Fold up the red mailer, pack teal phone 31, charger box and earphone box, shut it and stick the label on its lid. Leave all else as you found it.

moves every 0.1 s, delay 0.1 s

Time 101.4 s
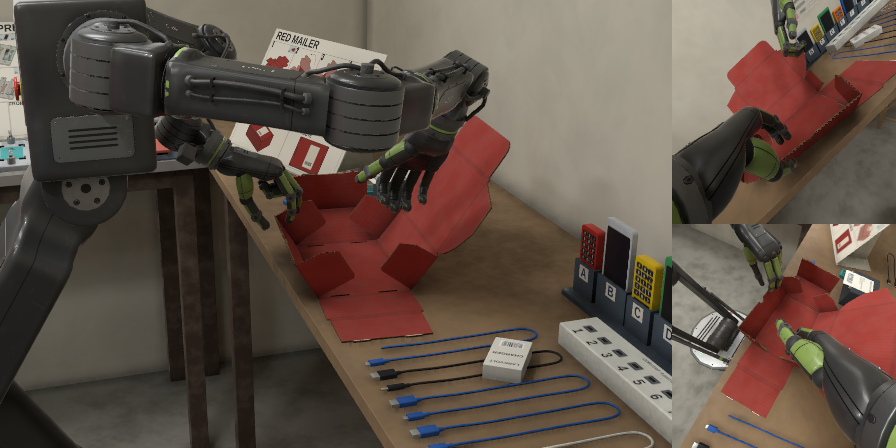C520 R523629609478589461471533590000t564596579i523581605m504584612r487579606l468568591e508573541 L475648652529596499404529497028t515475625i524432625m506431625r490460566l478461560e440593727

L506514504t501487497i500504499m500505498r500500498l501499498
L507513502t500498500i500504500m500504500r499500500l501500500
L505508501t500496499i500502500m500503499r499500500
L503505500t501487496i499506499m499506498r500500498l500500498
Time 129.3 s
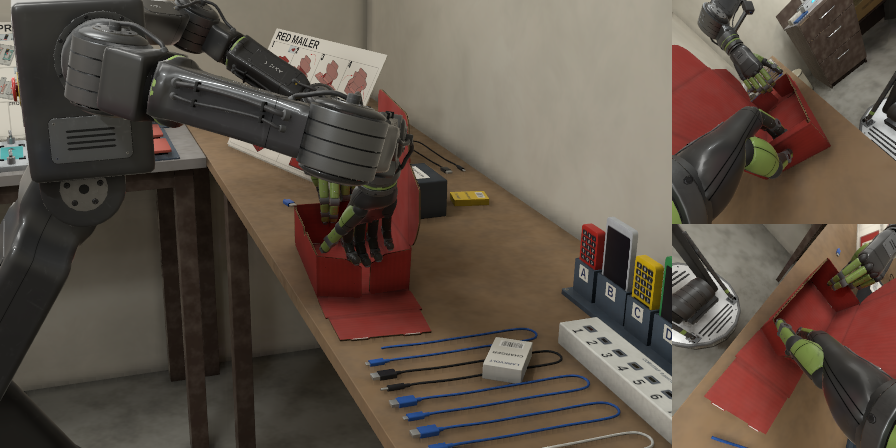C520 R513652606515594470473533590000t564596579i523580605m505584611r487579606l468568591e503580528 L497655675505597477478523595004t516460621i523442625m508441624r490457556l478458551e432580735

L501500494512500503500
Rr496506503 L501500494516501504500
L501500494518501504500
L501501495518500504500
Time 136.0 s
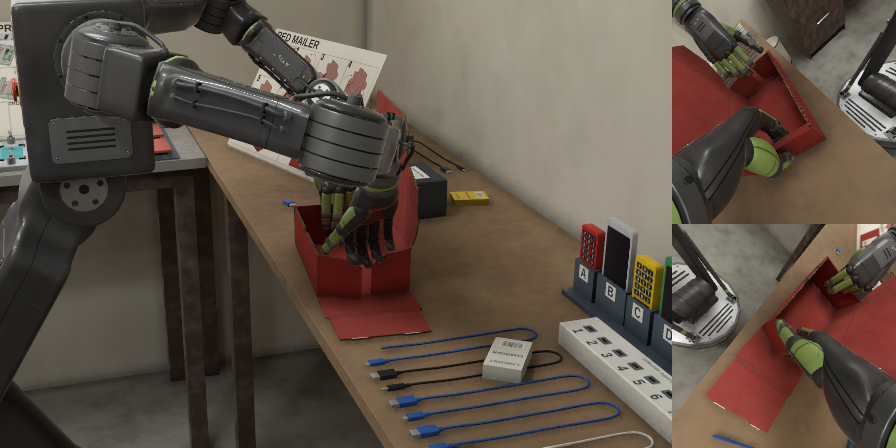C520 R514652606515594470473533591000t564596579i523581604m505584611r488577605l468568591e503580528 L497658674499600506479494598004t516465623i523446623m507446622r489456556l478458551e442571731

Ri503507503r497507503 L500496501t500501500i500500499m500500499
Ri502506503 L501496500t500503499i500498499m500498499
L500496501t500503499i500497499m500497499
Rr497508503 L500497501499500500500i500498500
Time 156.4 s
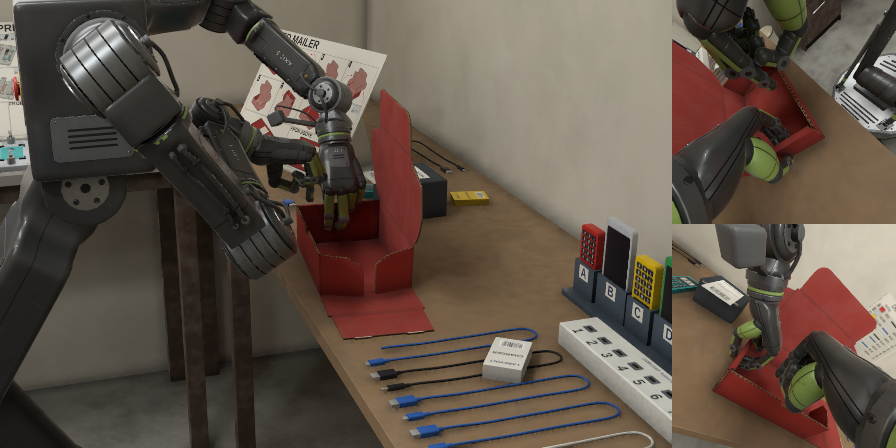C520 R491639655535593506591464522000t521544580i518546623m507544574r490540566l478539560e473630580 L498658676496599515478484596011t515468621i523442623m504442621r490456556l478458551e445569729

R522495456496498512500i500501501e513498460 L499500499t500502501
R524495457496498512500e512495461 Lt500503502i500497502m501497502r500502503l500501503
R527495459497498512500e511493461 Lt500503502i501494502m502495503r500501503
R528496460497498511500e513488460 Li501494502m502494503r500501505l501502506
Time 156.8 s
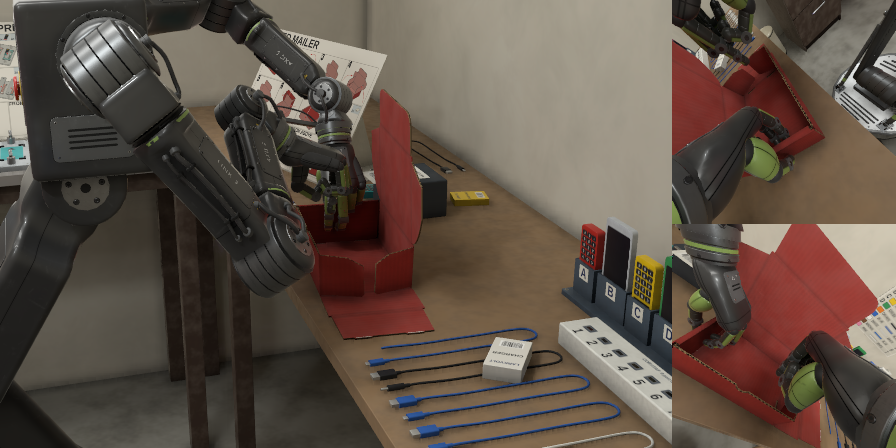C520 R500638636517598502595483526000t521544580i517548625m507544574r490540566l478539560e479629563 L498658676496599515478484596016t514471623i523440624m504440623r490458557l478459552e445569729

R525497464498498510500e513486463 Li500495501r500501503l500501504
R521497468498499508500 Lm501497501r500503505l500500503
R516498474498499507500 Li500499500r500502505l500500502
R512499480498499505500 Lr500501507
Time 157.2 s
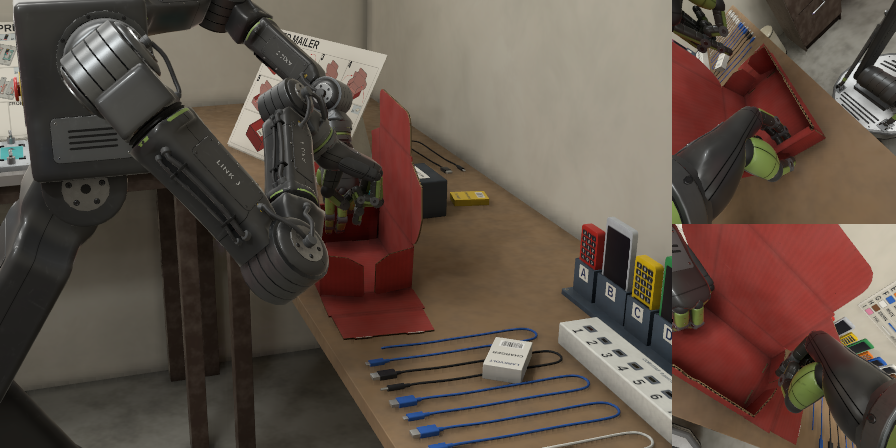C520 R510637622504600499596497529000t521544580i517548625m507544574r490540566l478539560e484624547 L498658675497599516478484596022t514472624i523435625m506435625r490460561l478460557e445569729

R506500488499500503500
Ll501500501
Lr500499505
hold
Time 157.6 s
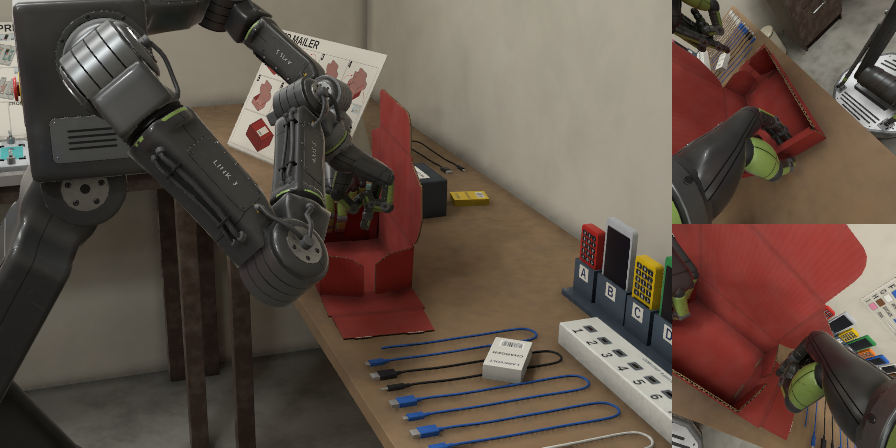C520 R512637617499600498596501529000t521544580i517548625m507544574r490540566l478539560e484622542 L499657675497599516478484596023t514472624i524435625m506434625r490460564l478461558e445569729

hold
hold
Rt500500502i499503501
Rt499498518i498517504
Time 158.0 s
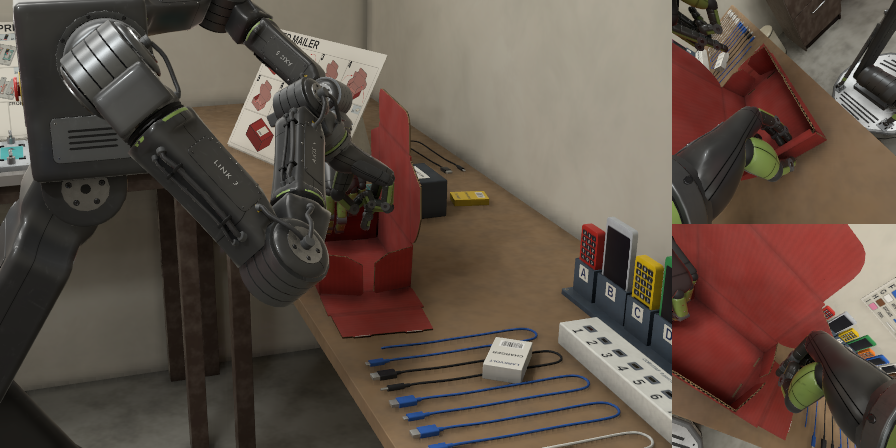C520 R512637618500600498596501529000t521544581i517548625m507544574r490540566l478539560e484622542 L498658676496599516478484596023t514472624i524435625m506434625r490460568l479460559e445569729

Rt496481538i497538504
Rt495458540i498548499l501500500
Rt495448523i500540495 Lr500500499
Rt498463506 Lr500500498
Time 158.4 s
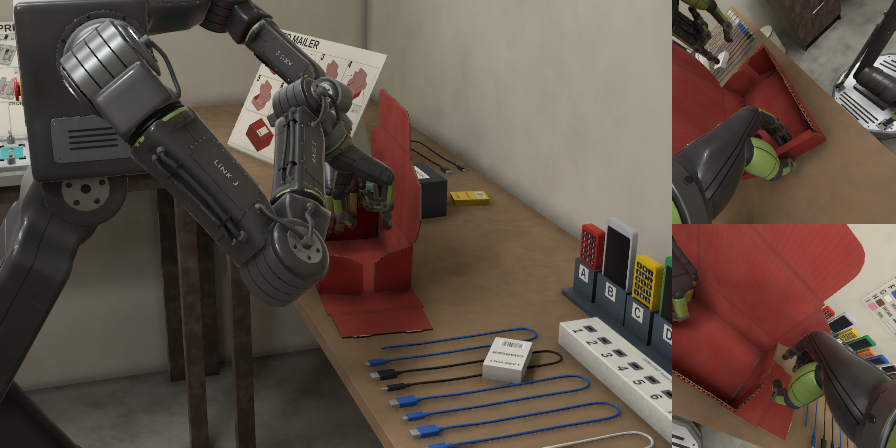C520 R512637618500600498596501529036t517517623i514591627m507544574r490540566l478539560e484622542 L498658676496599516479484596023t514473624i524435625m506434625r490460568l479460559e445569729

Rt500482498
Rt500493498 Lr500500497
hold
Lr500500498
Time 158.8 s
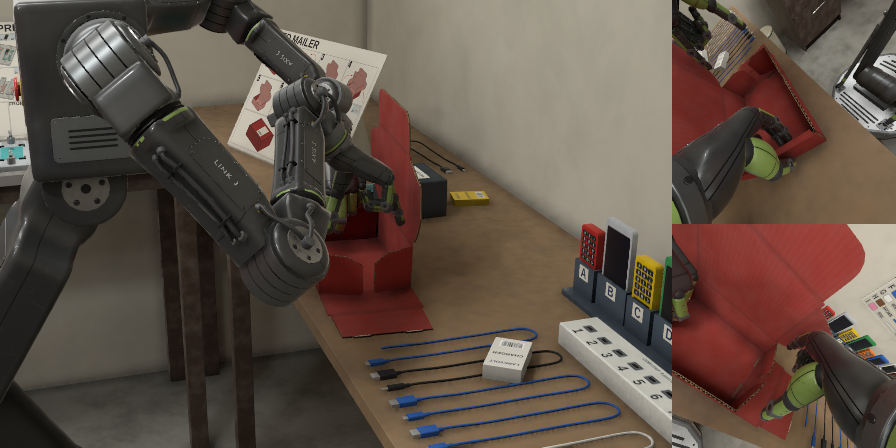C520 R512637618500600498596501529070t516489623i515606623m507544574r490540566l478539560e484622542 L498658676496599516478484596023t514473624i524435625m506434625r490459567l479460559e445569729

Lt501500500
hold
hold
hold
hold
hold
hold
Lr500501500
hold
hold
hold
Lt500499500
hold
hold
Lr500499500
hold
hold
hold
hold
Lt499499500
hold
hold
hold
hold
Lt500499500
hold
hold
hold
hold
hold
Lt501499500
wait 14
Lt500499499
hold
hold
hold
hold
Lr500501501
Lt499499500
hold
hold
hold
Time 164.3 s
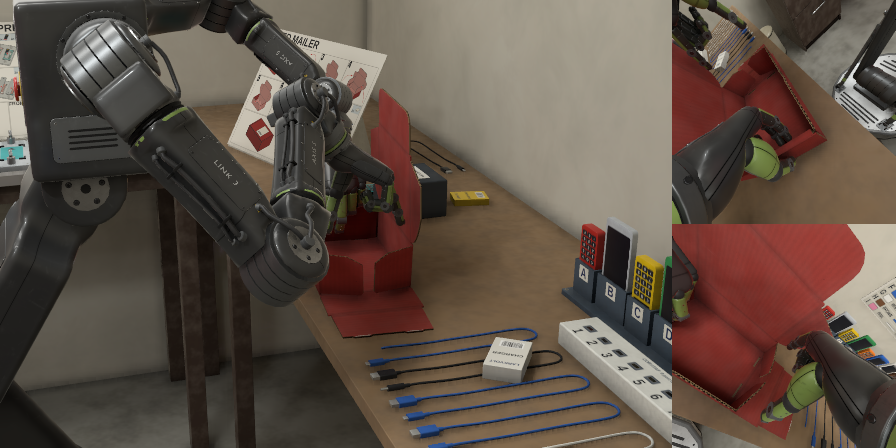C520 R512637618500600498596501529072t515487623i515606623m507544574r490540566l479539560e484622542 L498658675496599516478484596023t515472625i524435625m506434625r490460565l479460559e445569729

Lt500499501
hold
Lr499499500
hold
Lt500499499
hold
hold
Lt501500500r501500500
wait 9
Lr499501500
hold
hold
hold
Lt499500500
hold
hold
Lt500499500r501500500
Lr501499500
hold
hold
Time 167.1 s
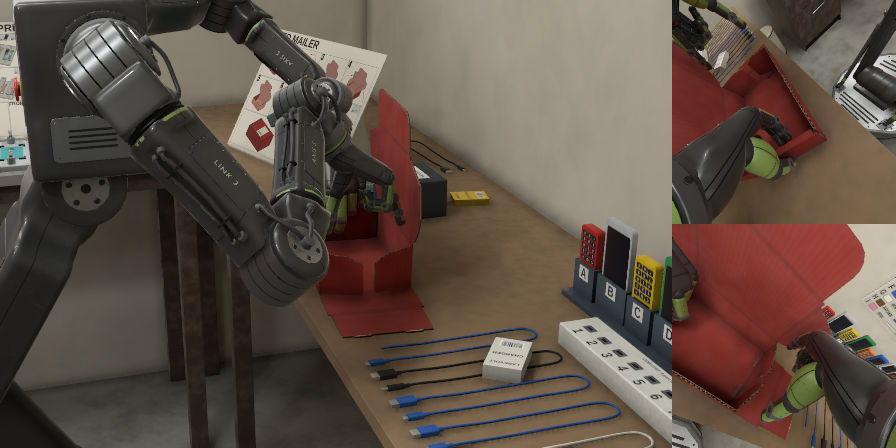C520 R512637618500600498596501529072t515487623i515606623m507544574r490540566l479539560e484622542 L498658676496599516479484596023t515473625i524435625m506434625r490460565l479460559e445569729

hold
hold
hold
Lt500500499
hold
hold
hold
hold
Lt500500501
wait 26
R500501500t500503501i500498501 L498498501498499500500t500498500i500499501r499500501l500501501
R500502501t500505502i500495502 L498497503495499499500t501490498i500502500m500504499r499500500l500501500
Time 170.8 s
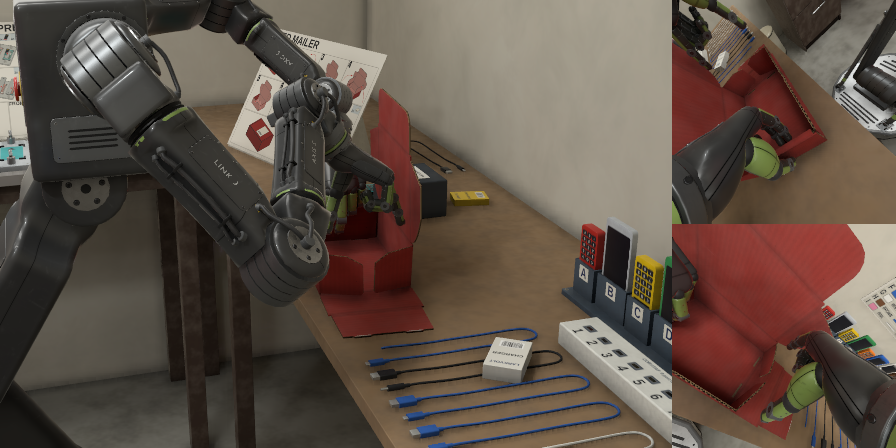C520 R512637618500600498596501529072t515487623i515606623m507544574r490540566l479539560e484622542 L498658676496599515478484596023t515473625i524435625m506434625r491459565l479460559e445569729

R500502501 L498497504494499499500t500495500i500504500m500504500r500500501l500500501
R500502501t500506501i500496501 L498497505494499499500t501490497i499505498m500504498r500500499l500500499
R500502501t500506501i500496501 L498497503495499499500t502478492i499509497m499508496r500500497l501499498
R500502501t500517502i500485503m500500497r500500498l500500498 L498498502496500499500t503475489i498510496m499510495
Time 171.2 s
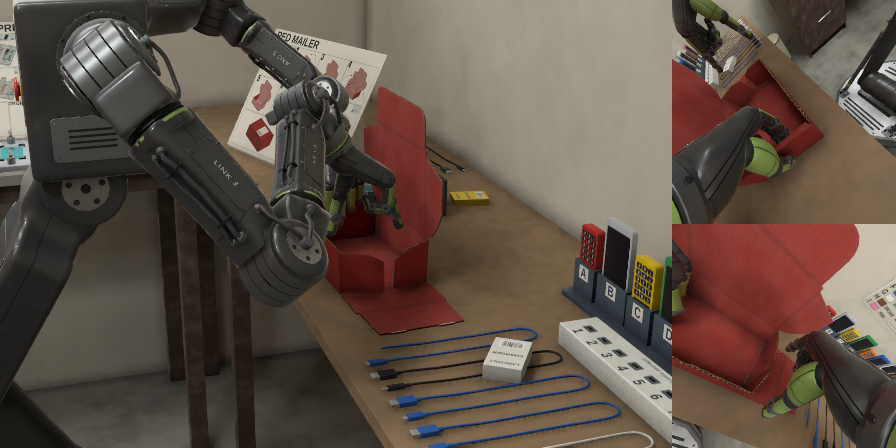C520 R512638618500600498596501529064t515493624i515601625m507544574r490540566l479539560e484623542 L498657677497600508477492597015t515468624i523438625m506438625r490459566l479461560e441572732

R500502501t500503501i500496501m499500500r500500501l501500500 L499498500497500499500t503470485i498513495m499512495r500500497l501500497
R500502501t500513501i500486501m500500498r500500498l501500498 L499499500497500499500t503468482i497518492m500510495r500500497l500500498
R500502501t500496498i500505498m500500502r500500501l500500501 L499499499497500499500t503467482i498520492m500511495r500500497l500500498
R500503500500499500500t500496498i500505498l500500501 L499499500498500499500i498521491m500512494r500500497l500500498
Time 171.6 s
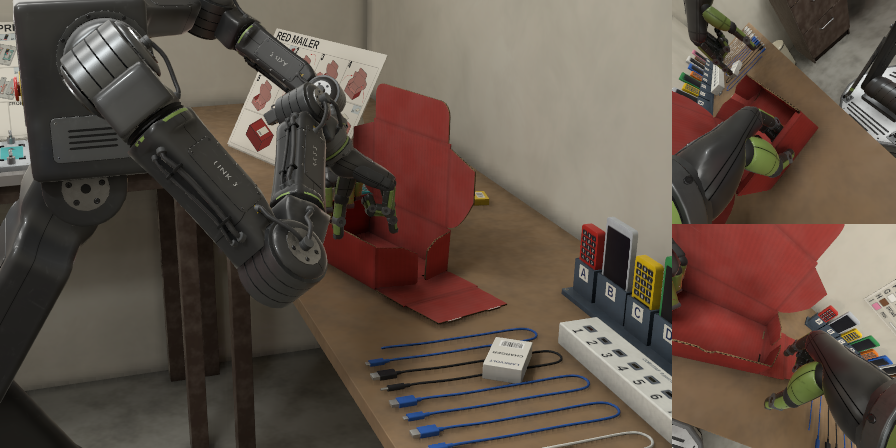C520 R513640619500600498596501529049t515503626i515590627m506544573r490540565l479539559e483623543 L498657678499600503477497597004t517461622i522439624m505445621r490459562l479460556e438573733

R500503500t500495498i500505498 L499499499499500500500t502467482m499513494l500499498
R500502500t500501498i500499499 L499499499r500499497l500499498
R500501501t500505497i500496499 Lt502466481i497520492l500499498
R500502501t500506494i500495496
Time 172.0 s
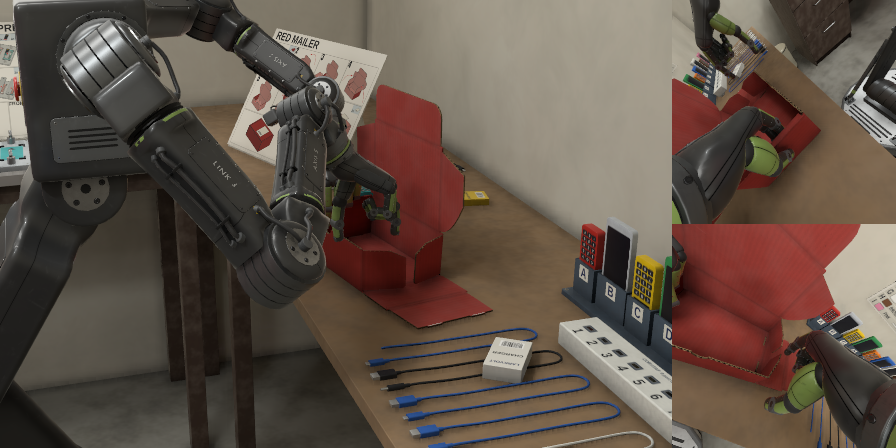C520 R513641620499600498595501530051t515502624i515592625m506544575r490540566l479539560e483623543 L497657678499600501477499597003t517461622i523440624m505445622r490459559l478459554e438574733

R500502501t500505493i500494492 L499499500m500514492r500499498l500499498
R500502501i500496492 L498499501500499500500
R500502501501500500500t500504493i500496492 L494499506500497500500
R500502500t500508497i500494500m500500499r500500499l500500499 L491499511500495500500
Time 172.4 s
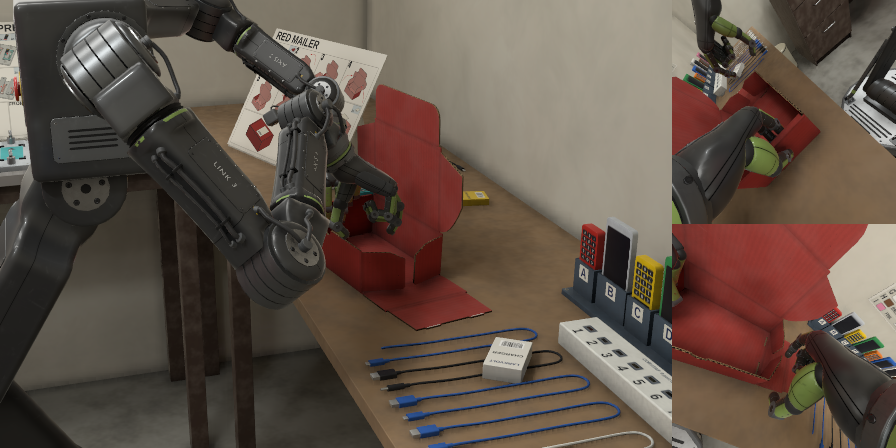C520 R513642620499600498595501530040t515509617i515585618m506544575r490540566l479539560e483624543 L497657678499600500476499597003t515461622i522440625m502445622r490457556l478458551e437574734

R500502500t501518495i502483498m500500497r500500497l500500498 L490498514500494500500
R500502501t500504493i500497492m500499500r500500501l501500500 L491498513500494500500
R500502501t500498494i500502493r500500501l500500501 L494499508500496500500
R500502501t500494496i499506494 L497500504500498500500
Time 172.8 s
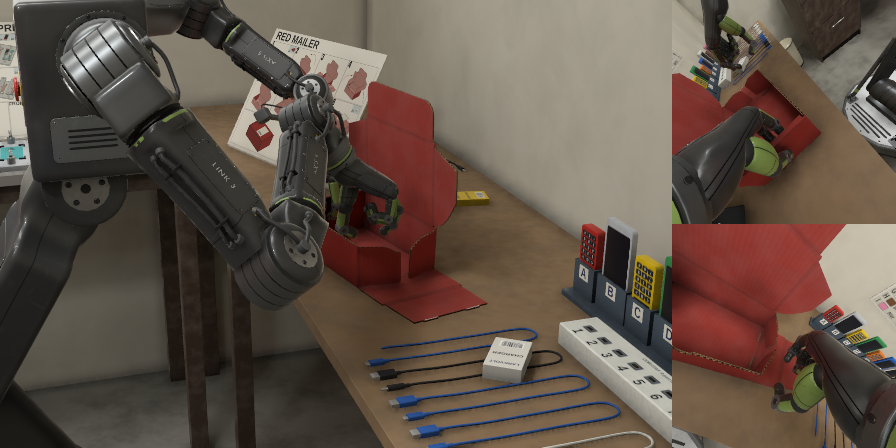C520 R514644621499600499595501530020t516522610i517572613m506544573r490540564l479539558e482624543 L494657683499600500468500595003t515461622i522441625m501445622r490457556l478458551e431573737

R501503500t501501499i501499499 L498501501
R501503500i501496499 L499502499
Rt501506499i501494499m500501499r500500499l501500499 Lt504467482i498520490m504514492
Rt501513497i502489496m500500497r500500497l501500497
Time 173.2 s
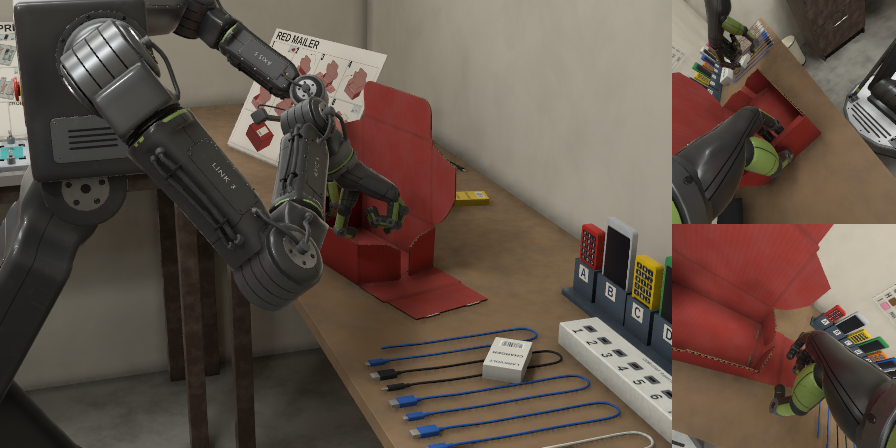C520 R514645622499600499595501530025t516519607i517576608m506543574r490540566l478539560e482624543 L493658685499600500467500594003t515461622i522441624m501445622r490457556l478458551e430574737

Rt500502499i500497499m500501500r500501500l501500500 L499501499
Rt499496500i499504501m500500501r500500502l500500501
R501499500500499499500t499493501r500500502
R511498505500495499500t500496501 L498502499
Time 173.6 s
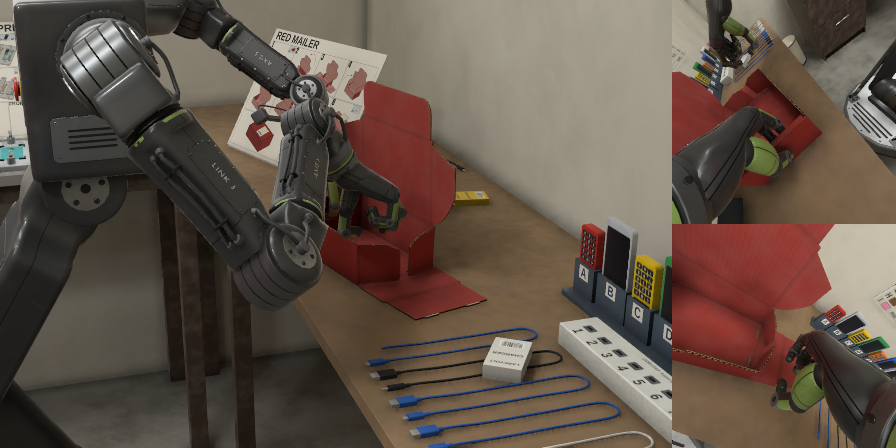C520 R514645622499600499595501530016t517526605i517569606m506544573r490540565l479539558e482624543 L493658685499600500466500594003t516461622i524441624m502445622r490457556l478458551e430574737

R522498509500492500500 L498503499
R528500511501489500500
R528503511501488500500
R525510509501489500500 L498503499
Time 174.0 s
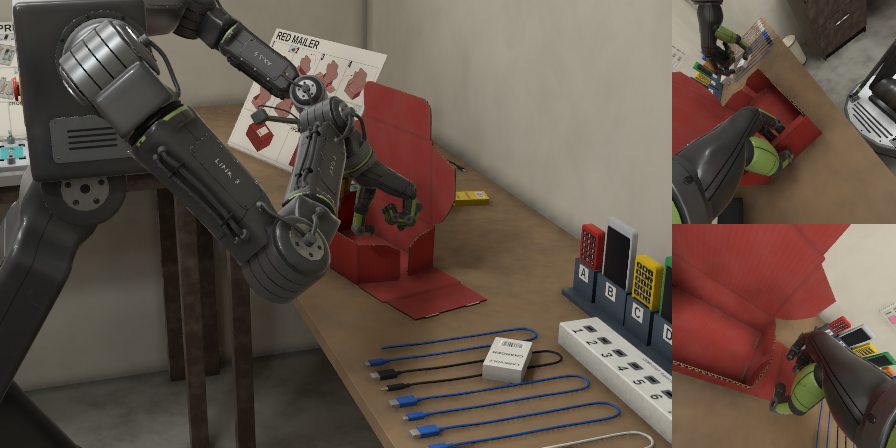C520 R521645625500600499593501538024t517520606i516574607m506544574r490540566l479539559e485622544 L493658685500600500466500594003t516461622i524442624m502445622r490457556l478458551e430574737

R520517508501491500500e505495501
R512524506
R503526506
R493521512 Lt502467482i495521490m502514492
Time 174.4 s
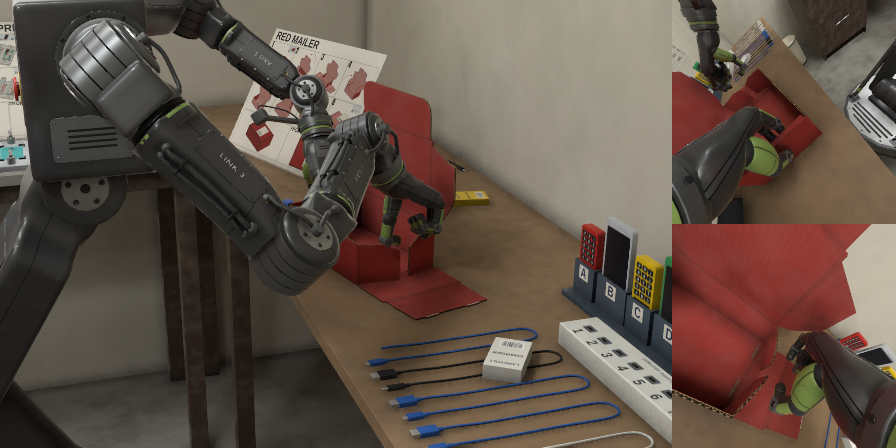C520 R531652629500600499586501551024t517520606i516574607m506544574r490540566l479539559e487620545 L493658685500600500466500594003t516461622i524442624m502446622r490457556l478458551e430574737

R488512520
R485505523 Lm500513493
R485501523 Lt499465481m496510495
R484499524500499500500
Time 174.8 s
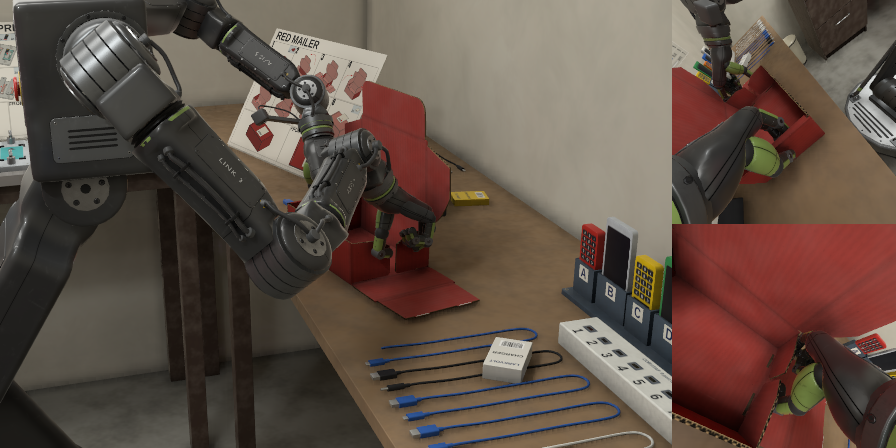C520 R528659636500600499586500551024t517520606i516574607m506544574r490540566l479539559e485624551 L494658685500600500466500594003t518463623i529443624m508446622r490457556l478458551e430574737

R484499524t500498500i500501500 Li490520490m501512493
R488499518 Li490521489m500511494
R491499512t498495501i499504501
R495499507t500496501i500505501
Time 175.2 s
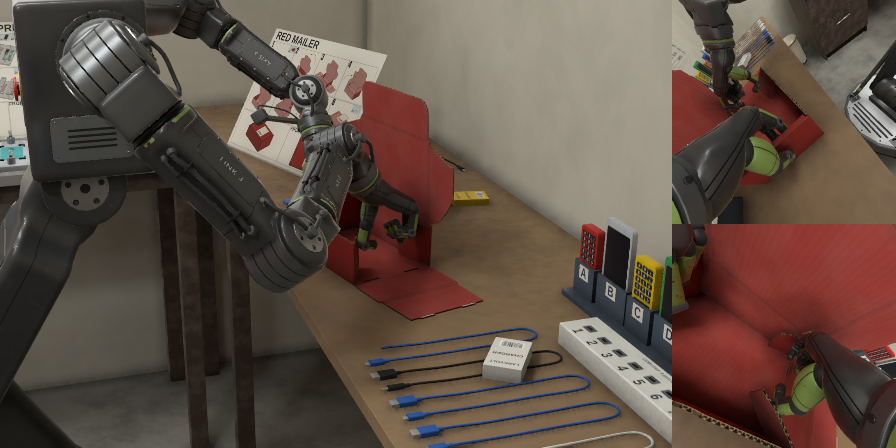C520 R522659646500600499586500552025t516519606i516575607m506544574r490540566l479539559e483625559 L493658685499600500466500594003t518462623i527443624m505446622r490457556l478458551e430573737

R497499503t500493503i499507503 Li495520490m499511494
R498499501t501494503i499506503
R498499501
Ri499502501
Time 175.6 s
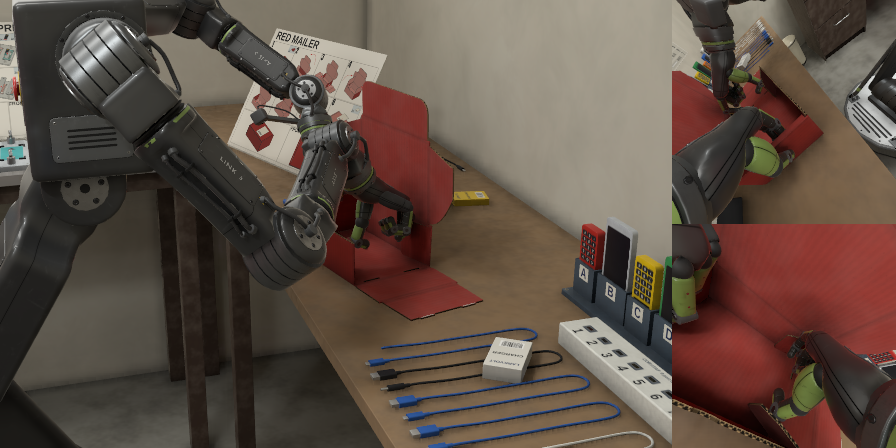C520 R520659648500600499586500552035t515512609i515582610m506544574r490540566l479539559e483625561 L493658685499600500466500594003t517462623i522443624m507445622r490457556l478458551e430574737

Rt500502499i500498499 Li498519491
R501499497t500511498i501489498m500500499r500500499l500500499
R503499495t501521496i503480495m500500497r500500497l500500497
R504500493t503527491i505475489l501500497
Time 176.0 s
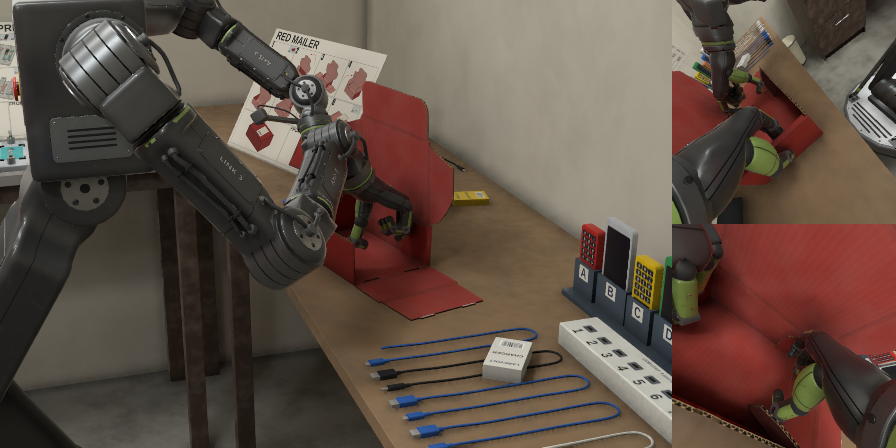C520 R520659648500600499586500552035t515512609i515581610m506544574r490540566l479539559e483625561 L493658685499600500466500594003t517462623i521443624m507445622r490457556l478458551e430574737

R504499491t503522490i504481489m500500497r500500497
R509498483t502507496i501495497m500500497r500500497l501501497e504496485 Lt499466482i500518492
R515496474t500493503i498507505m500500497e506493477
R517491468t499486505i497513506m500500497r500500497l500500498
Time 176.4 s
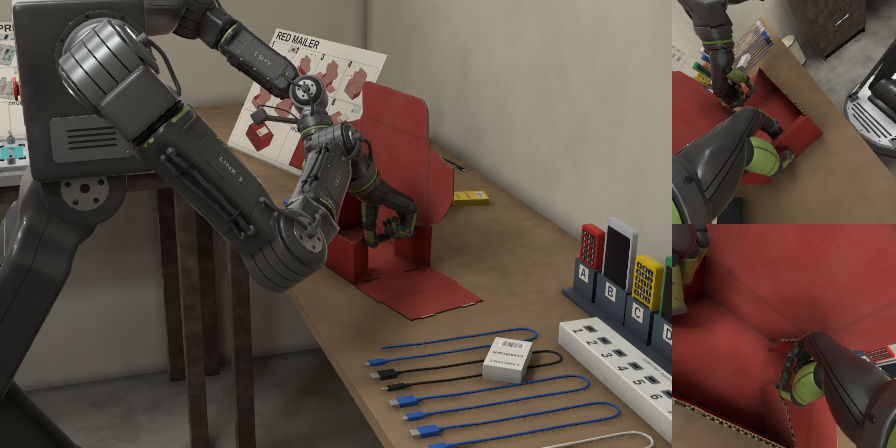C520 R523659644500600499586500552000t518541600i520555600m506544570r490540562l479539556e484625557 L493658685499600500467500594003t517462623i521443624m507445622r490457556l478458551e430574737

R516486466t499485504i498514504m500500497r500500497l500500498
R513480467t500491503i499507503m500500506r500500502l500499505
R510477471t500490502i499508502m500500506
R505484483t499494501m500500506
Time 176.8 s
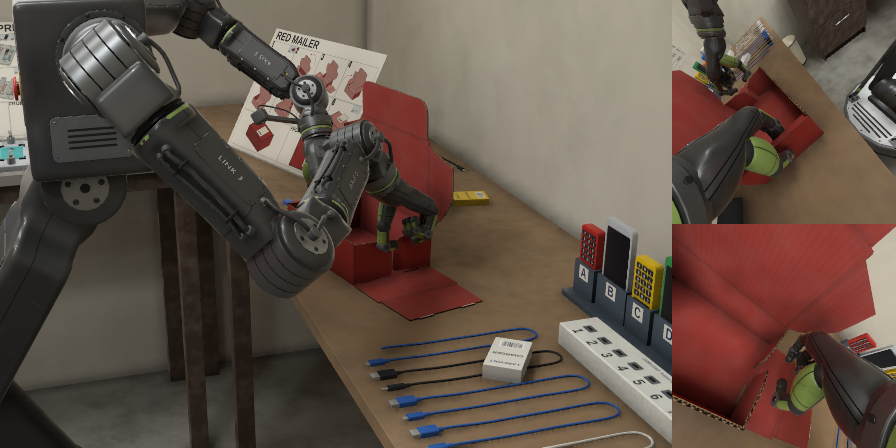C520 R529653630500600500586500552017t517525606i517570607m506543568r491540559l479539554e486621546 L493658685499600500466500594003t517462623i522443624m507445622r490457556l478458551e430574737

R502493494r500500502
Rr500500502 Lm498512493
hold
R499500499500499500500r499500502
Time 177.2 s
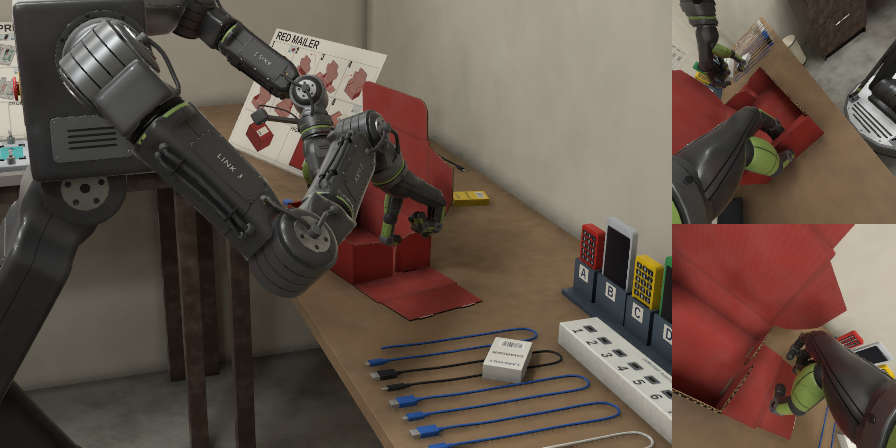C520 R531649626500600499586500552025t516519607i517575608m506543574r491540563l479539559e487619542 L493658685499600500466500594003t517462623i523443624m507445622r490457556l478458551e430574737

R500503495501492500500
R502506492502485500500r500500502
R503507489502482499500
R503507490502481499500 Lt498467482m498513492
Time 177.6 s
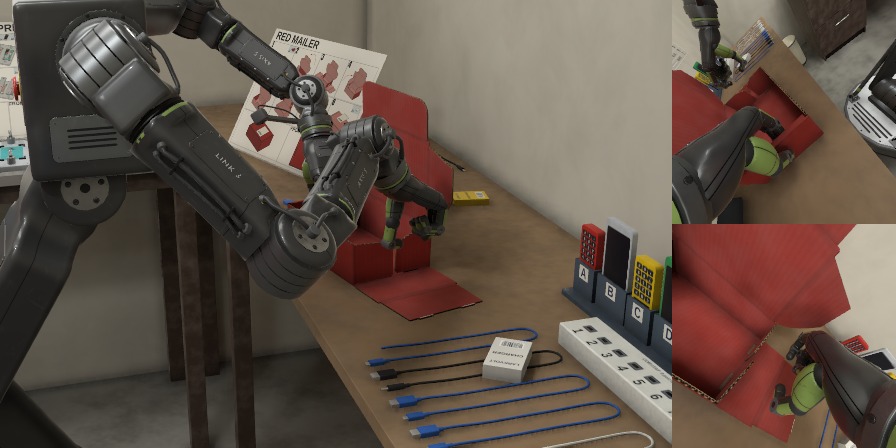C520 R531651625500600500579500561025t516519607i517575608m506543574r490540565l479539559e486618539 L493658685499600500466500594003t517462623i523443624m507445622r490457556l478458551e430574737

R503508490502481500500
R503507490503481500500 Lm500514491
R503507490503482500500 Lm503516490
R503507490502482500500
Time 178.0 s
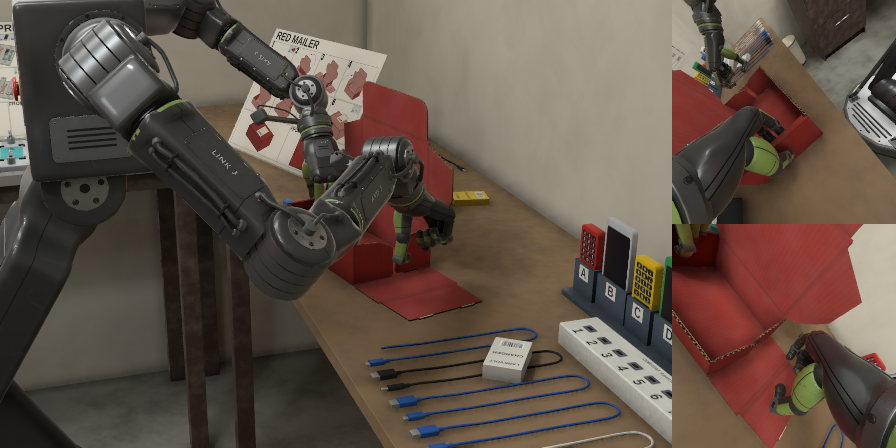C520 R533654621500600502562498579025t516519607i517575608m506543574r490540566l479539559e486615531 L493658685499600500466500594002t516462623i522443624m501446621r490457556l478458551e430574737

R502507491502481500500 Lt498467482m500513492
R502507491502481499500
R503507490502481499500
R503507490502481500500 Lm501515491
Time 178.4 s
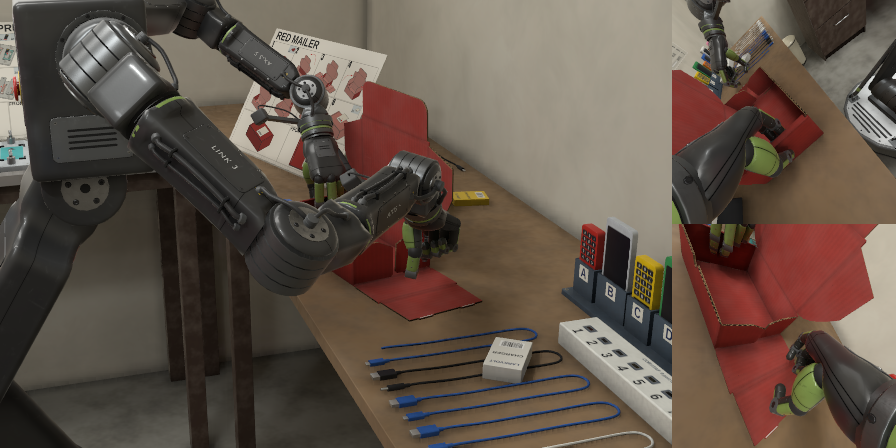C520 R534657618499600506537495593025t516519607i517575608m506543574r490540566l479539559e487612528 L493658685499600500466500594003t517462623i523443624m504446621r490457556l478458551e430574737

R503507491502481500500
R503507491503481499500
R503507491503481499500 Lt497467482m498512493
R502507491502481499500
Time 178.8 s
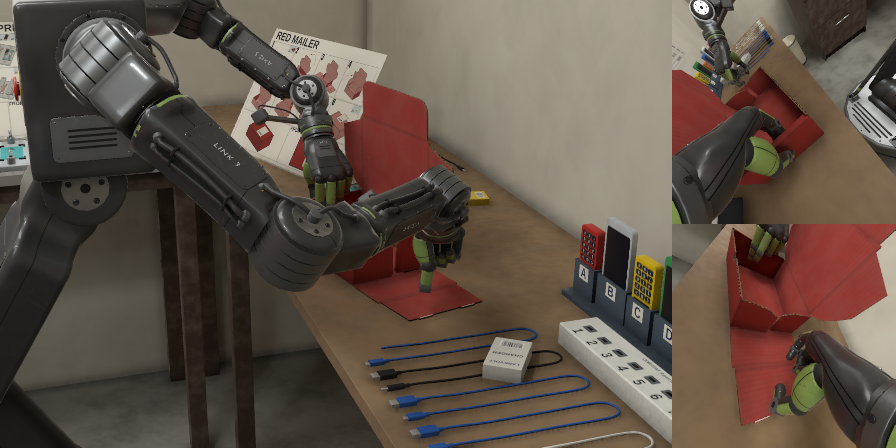C520 R535661614498600508510492599025t516519607i517575608m506543574r490540566l479539559e488611529 L493658685499600500466500594003t517462623i523443624m508445622r490457556l478458551e430574737

R502507491501481500500
R503508490501481500500 Lm499513492
R503507491502481499500
R503507491502481499500 Lt497467483m500514492
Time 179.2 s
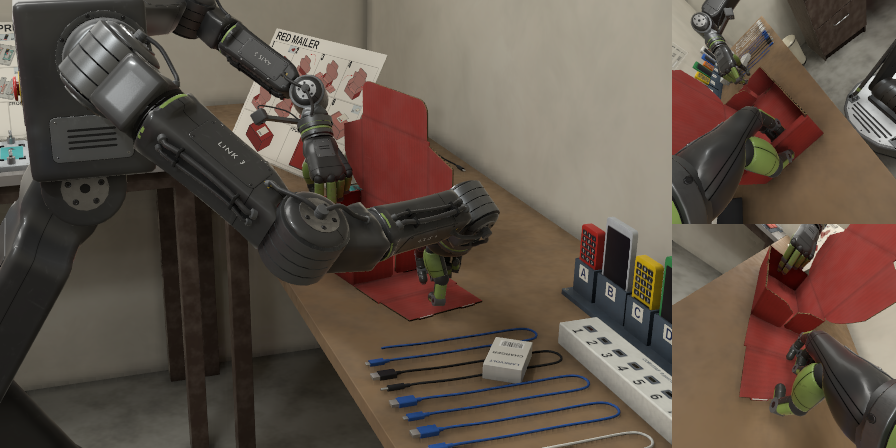C520 R537665610496599510479489597025t516519607i517575608m506543574r490540566l479539559e491611534 L493658685499600500466500594003t516462623i522443624m505446622r490457556l478458551e430574737

R503507491502481500500 Li498518491m502515491
R503507492502483500500 Lm500514492
R501508494501489499500 Lt496466482m498512493
R500508497
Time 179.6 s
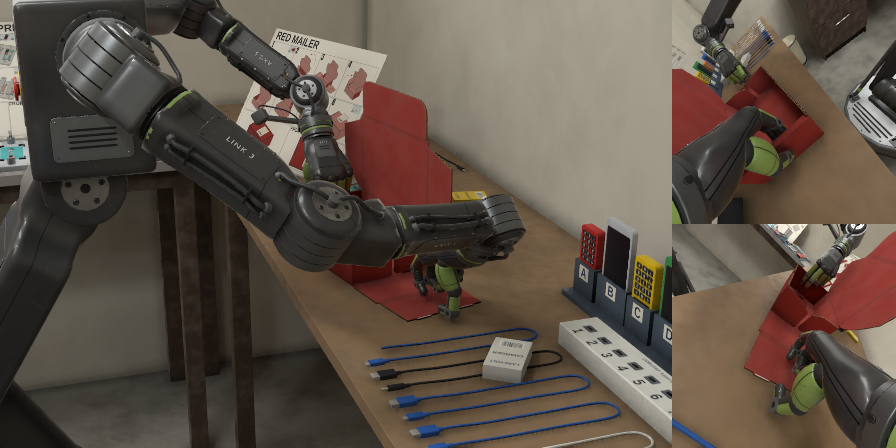C520 R538668607493599512456486589025t516519607i517575608m506543574r490540566l479539559e495610542 L493658685499600500466500594003t517463623i525443624m506446622r490457556l478458551e430573737

Rt500498501
Rt500497501 Lt498466482i493516492m499514492
R499506500t500496502
hold
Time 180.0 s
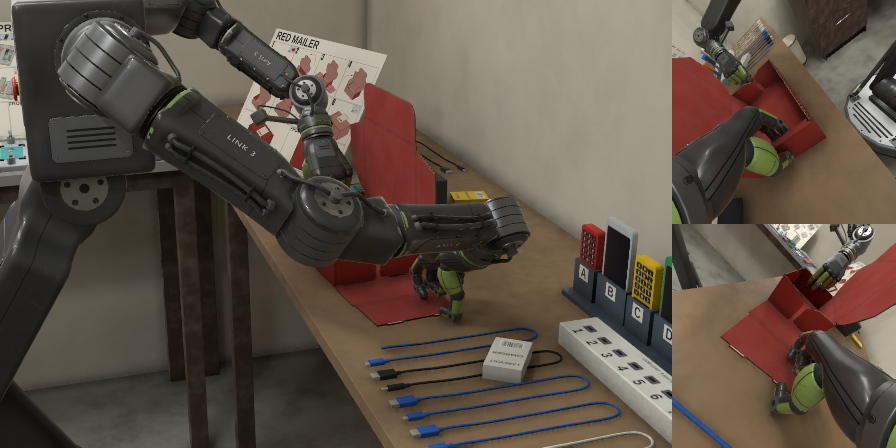C520 R538669606494599512450486585023t516521605i517575608m506543574r490540566l479539559e495609543 L493658684500600500466500594003t515463623i527445623m505445622r490457556l478458551e430574737

R498505499t500495502 Lt499466482m497513493
R494500497500502501500t499495502
R488495493500504501500 L499504500
R482495489500506501500t500496501e488502468 Lm500516490
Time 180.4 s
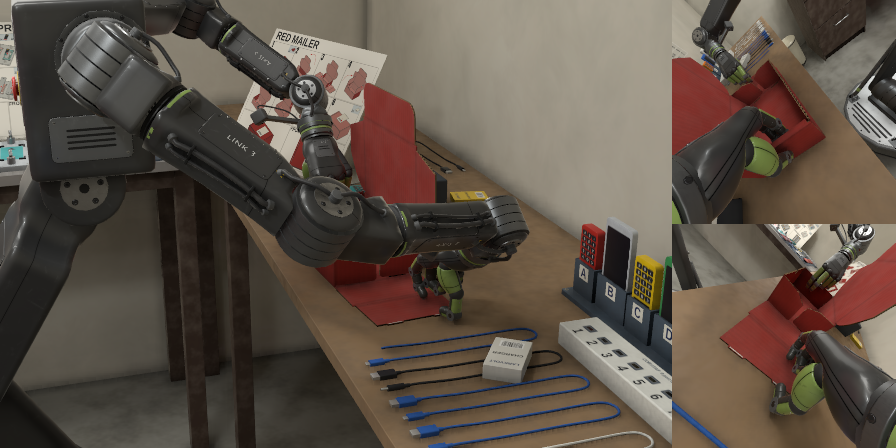C520 R538668606494599512451486586025t516519607i517575608m506543574r490540566l479539559e495610542 L493658684499600500466500594003t515462623i524444623m504445622r490457556l478458551e430574737

R478496487500508500500t500500499e484502464
R477501488500508500500t501502499
R481504492501506500500 Lt500466482m497513493
R488507496500503501500t500502500
